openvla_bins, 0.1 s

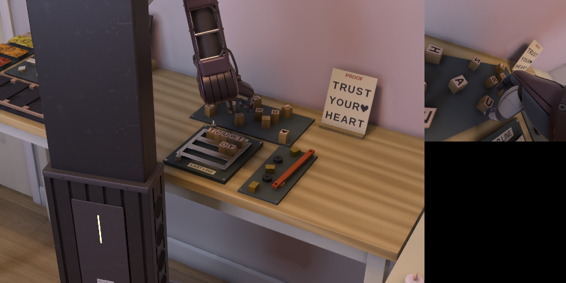R 79 -88 1987, 0 85 53, 97 -13 20, 20, tips 12 16 104, 13 62 105, 6 37 62, -8 34 55, -18 33 50. Base. Camera 1858, -1 -85 -53

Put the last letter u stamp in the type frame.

128 131 130 128 128 128 44 128 128 128 128 128 128 128 128 128 128 128 128 128 128 128 128 128 128
